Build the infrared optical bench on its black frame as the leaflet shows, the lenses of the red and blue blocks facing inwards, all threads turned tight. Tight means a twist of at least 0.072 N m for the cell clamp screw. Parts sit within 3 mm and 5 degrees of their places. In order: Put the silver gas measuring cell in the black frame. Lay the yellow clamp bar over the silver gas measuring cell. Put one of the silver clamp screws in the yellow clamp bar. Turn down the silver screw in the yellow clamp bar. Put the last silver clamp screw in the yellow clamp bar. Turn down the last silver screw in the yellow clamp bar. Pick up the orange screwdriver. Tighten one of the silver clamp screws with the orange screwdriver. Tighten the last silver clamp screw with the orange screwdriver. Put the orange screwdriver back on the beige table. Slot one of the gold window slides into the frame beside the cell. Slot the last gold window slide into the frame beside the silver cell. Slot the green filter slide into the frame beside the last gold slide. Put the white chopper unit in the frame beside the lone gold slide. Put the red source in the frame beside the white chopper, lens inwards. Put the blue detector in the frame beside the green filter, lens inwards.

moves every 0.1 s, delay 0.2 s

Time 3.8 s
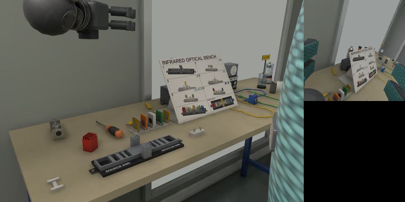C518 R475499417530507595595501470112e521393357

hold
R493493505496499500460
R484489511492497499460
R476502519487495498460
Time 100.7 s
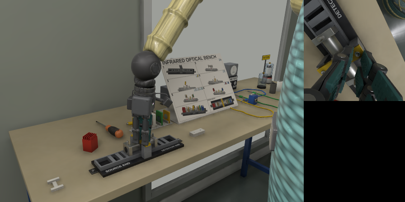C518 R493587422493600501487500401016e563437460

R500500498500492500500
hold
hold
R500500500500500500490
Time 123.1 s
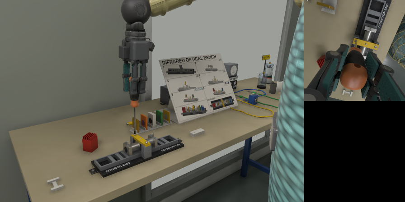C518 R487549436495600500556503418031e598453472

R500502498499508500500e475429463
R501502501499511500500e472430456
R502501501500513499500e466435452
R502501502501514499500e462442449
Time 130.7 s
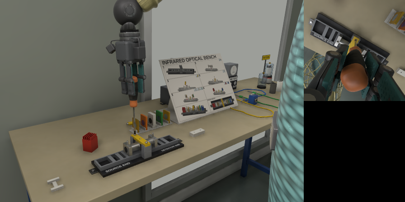C518 R486550436504600495572500570032e580422454

R501500499500540499500
R501500498499532499500
R500500499499521500500
hold
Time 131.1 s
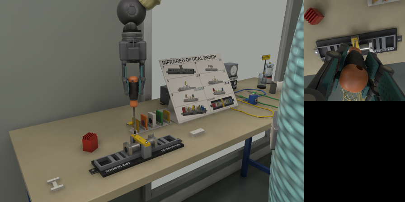C518 R487550436501600495599500511032e576413446

hold
hold
R500501499501514499500
R500501498501528499500e483482478
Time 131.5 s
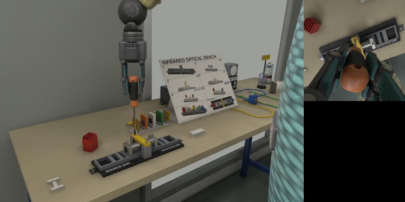C518 R487550436500600494600500495031e575412444

R500501498501541500500
R500501498500549500500
R500501499500553500500
R501501500499554499500
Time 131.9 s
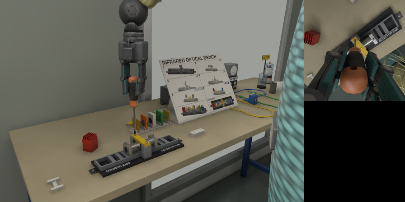C518 R487551436498600495592500460031e570405436

R501501499499554499500e467481458
R500500498500553500500
R500500498500546500500
R500500499500533500490
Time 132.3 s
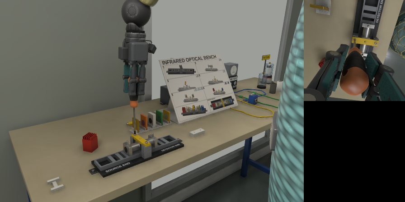C518 R487551436495600497538499408031e559396420

R501500500500518499490
R501500500499506499490
hold
R500500499500502500500
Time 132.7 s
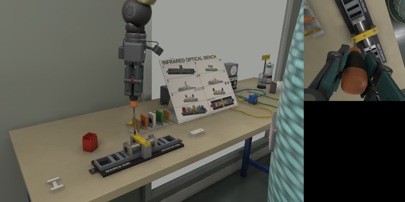C518 R487551436494600501490500401028e550392408

hold
R500500499
hold
hold
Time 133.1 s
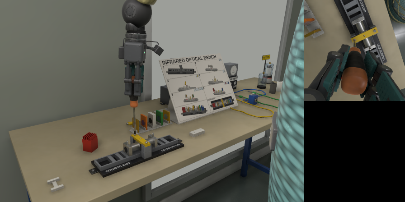C518 R487551436494600500489500401027e550392408

R500500500499499500500
R500499499500495500500
R500493499501488499500
R500487499501480499500
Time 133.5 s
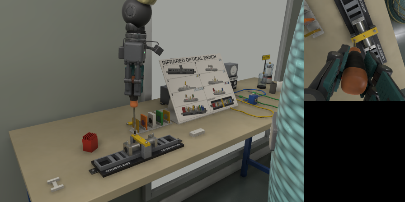C518 R487551436494600500490499400027e550393409

R500490499501470499500
R501496500501461499500
R499500501502457498500
R499500501502457498500
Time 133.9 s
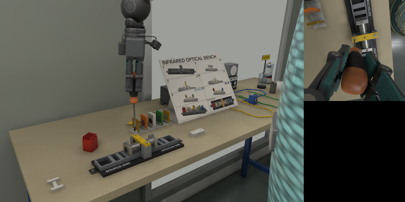C518 R487547435496600500520501402027e556392413

R499499499501457499500
R500499498501457499500
R501500499501458499500
R500500500500458498500
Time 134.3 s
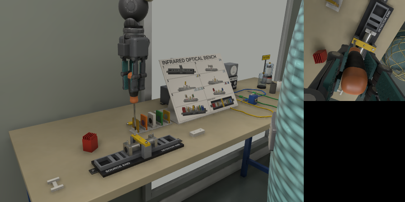C518 R487547435498600500576502435027e565398425

R499500499500457498500e516520527
R499500499500457498500
R500499499500457498500
R500499499499458499500
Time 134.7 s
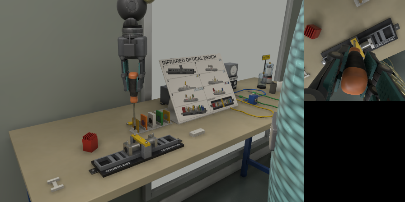C518 R487547435500600500600500495027e573406437

R500500499499457499500
R500501500499457498500
R499500499499457498500
R499499499498457498500
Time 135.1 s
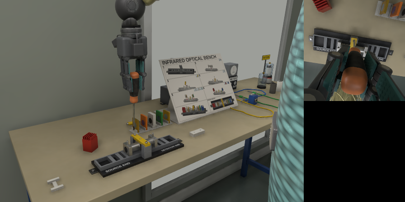C518 R487547435502600501582498557027e580416448

R500499499498457498500
R500500499498459499500
R500503499498466499500
R499504499499475499500
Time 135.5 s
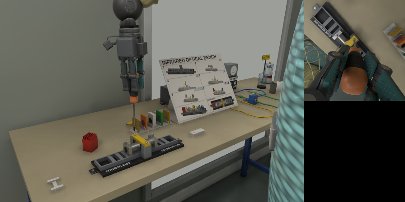C518 R487547435505600501530498595027e583425456

R499503499500486499500
R500501499
hold
hold
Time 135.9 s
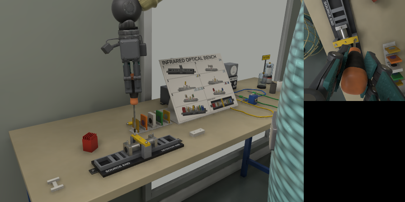C518 R486549435506600501491499600027e584430459

R499501500
R497503501501500499500
R498504501
R499504499501501500500
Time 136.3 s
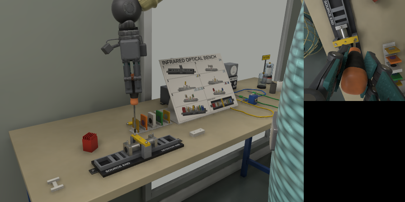C518 R486549435506600501491499600027e583430460

R500504499500511500500
R501503500500523500500e494492494
R500502500500534500500
R500502500500543500500
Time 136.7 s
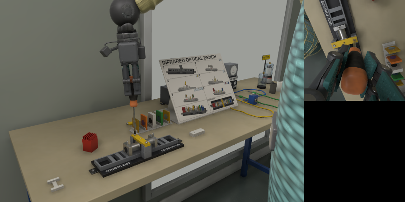C518 R486551436507600502498498600027e581430459

R500502501500549500490
R500502502500551500490
R501502501500551500490e491480483
R501501501500549500490
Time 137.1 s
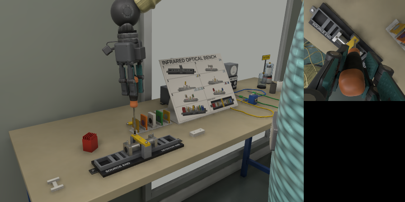C518 R486551436507600498552499585031e579424455

R501501500500542500500
R502501500500535499500
R501501500500519499500
hold
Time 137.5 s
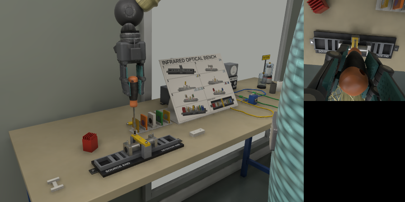C518 R486551436503600494594499534031e576417449

hold
R500501499500515500500
R501501499501528501500
R501502498500541500500
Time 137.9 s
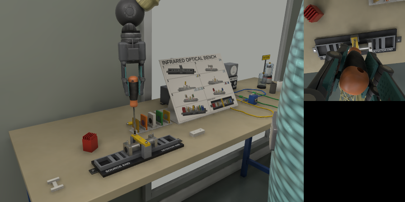C518 R486551436503600494598499520030e575415446

R501501498500547500500
R501501499500551500500e476474465
R501501499500550499500
R500501499500543499500e483486477
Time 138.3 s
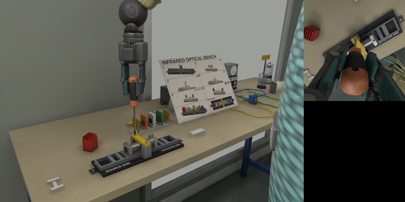C518 R487551436498600494595500468031e571407438

R500501499499534500500
R501501500499519500500e496497494
hold
hold
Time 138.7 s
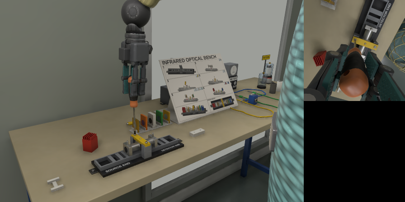C518 R487551436495600496560500420031e564400427

R500501499500503500500
hold
hold
R499501499500498499500
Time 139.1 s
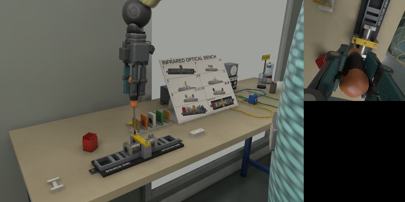C518 R487551436495600496556500417030e564400427

R499499499500493499500
R500487499500489500500
R501476498501485501500
R504480496501474501500
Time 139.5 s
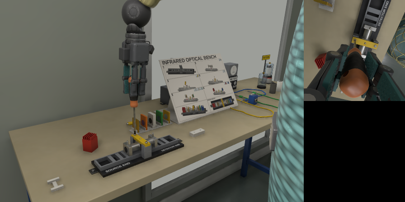C518 R487551436496600496560499420030e564400428

R504492494502463501500
R502500495503458501500
R502501496503457501500
R503500495503457501500
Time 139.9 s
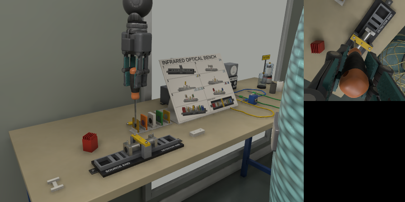C518 R488544434495600496586502448030e576402433

R504499494503458501500
R504499494503458501500
R503500495502457501500
R503500495502458500500
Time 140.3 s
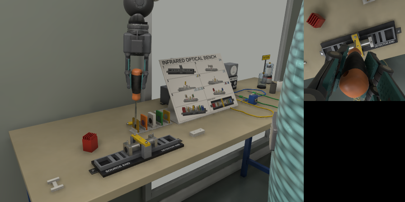C518 R490544433496600498599504511030e584410443

R503500494503458500500
R503500494503458500500
R503499494503457500500
R503499494503457500500
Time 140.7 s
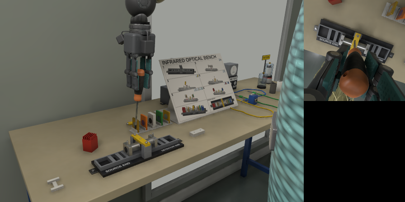C518 R491544431496600500572503569030e590418451

R503500495502457499500
R503500494502457499500
R503500494503458499500
R504499494503458499500
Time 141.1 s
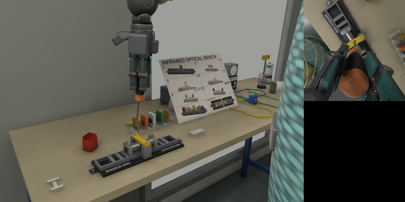C518 R493544428496600501515499599030e594426457

R504499494503457499500
R503500495503457499500
R503500495502458498500
R503499494502457498500
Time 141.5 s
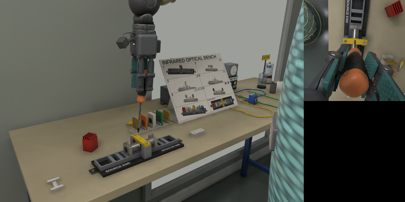C518 R494544426496600503451495587030e597432461

R503499494503457498500
R503499494503457498500
R503500494503457498500
R504500494503458498500
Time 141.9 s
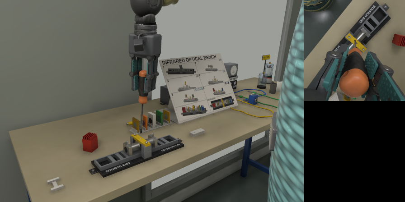C518 R496544424496600504408494540030e599437464

R503501495502459497500
R502509496502468498500
R501516497501480499500
R501512498501491499500
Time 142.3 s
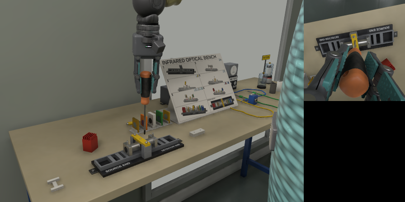C518 R497544422496600506403497477030e600441466

R500503499500497500500
hold
hold
R500501498501500500500
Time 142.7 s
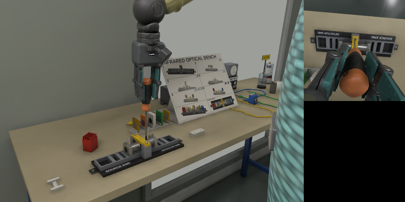C518 R497549421496600506409499458030e598443467

R500504496
R500504496501500500500
R500504498501502500500
R500503499500512500500
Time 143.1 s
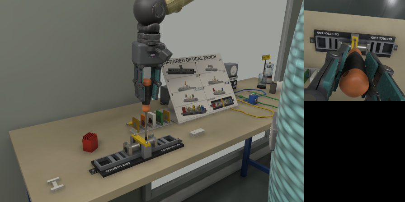C518 R497550421496600507409499458030e597442467

R499503499500524501500
R498502499499537501500
R497502499499546500500
R497502499500550500500
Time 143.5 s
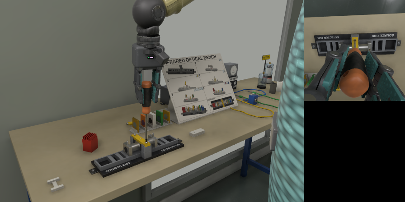C518 R498551420497600509403499476030e594440466

R498502499500551501500
R498502500500552501500
R499502501500552501500
R499502501500552500500
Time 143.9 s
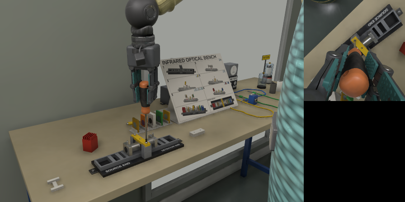C518 R497551420503600508411499546030e588434462

R499502501500552500500
R500502501500552500500
R500502501500552500500
R501502501500551499500
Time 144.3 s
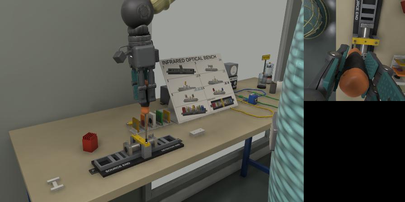C518 R496551421507600504468499595030e584428458

R501502501499552499500
R501502500499552500500
R502502500499553500500e494481484
R502502500499552500500
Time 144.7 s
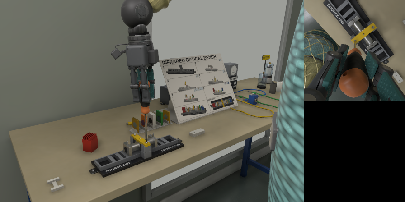C518 R496551422507600498542499591030e583422454

R501502500499552499500
R502502499499553499500
R502502499498553500500
R502502499498553500500e484474469
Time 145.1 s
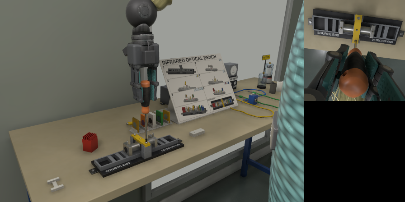C518 R496551422503600494593499536030e581413446

R502502498498553499500
R501502497499553499500
R501502498500554500500
R502502499499554500500
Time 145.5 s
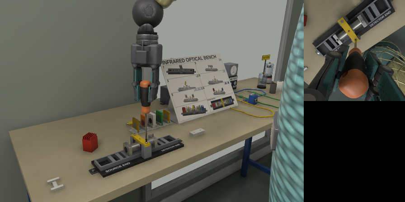C518 R497551422497600492592500462030e575402433

R502502498499551499500
R501501499500543499490
R501501499500533500490
R501501499500519500490
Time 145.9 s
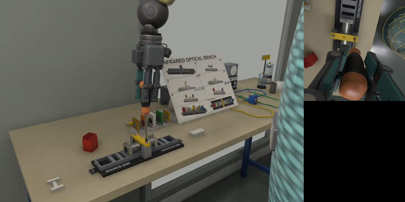C518 R498552422492600496539499408029e564392415

hold
hold
hold
hold
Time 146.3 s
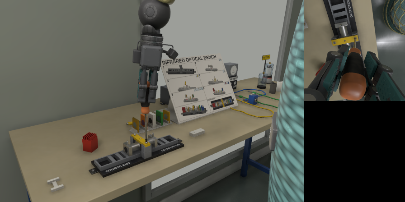C518 R498552421490600499512500401028e559389407

hold
R501501499499498498500
R501500500499494498500
R501493499500487498500
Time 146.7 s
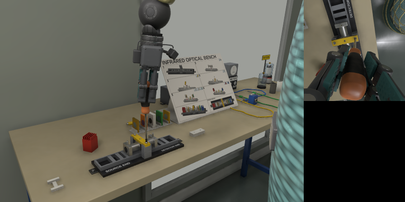C518 R498552421490600499511500401028e559389407

R501487499501480498500
R500489499502470498500
R499496499503462498500
R498500500503458498500
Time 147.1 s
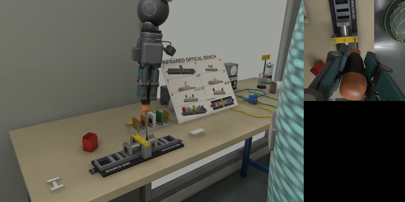C518 R498549422493600498530500404028e563389410

R498500500503456498500
R499499499502457498500
R500499498502457498500
R499500499501457498500
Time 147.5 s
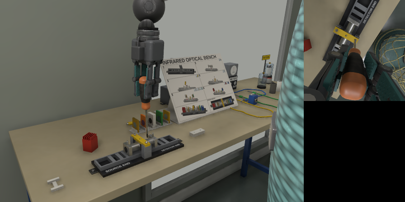C518 R497548421497600499580502440028e570393420

R498500499500458498500e513519527
R499500500500458498500
R500500499500457497500
R500500498500457497500
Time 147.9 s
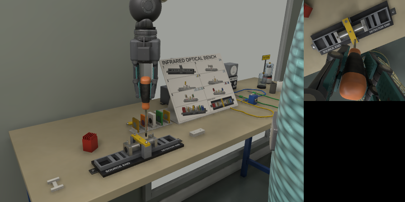C518 R497548421500600500600500501028e577401433

R499500499500458497500
R498499499499457497500
R498499499498457497500
R499500499498457497500
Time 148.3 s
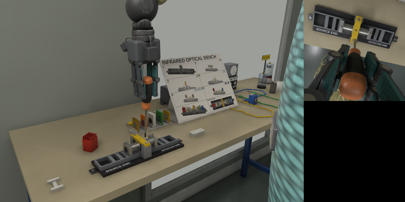C518 R497548421504600502578496562028e581410443

R499500499497457497500
R499500499497457496500
R499500499497459496500
R499503498497466497500
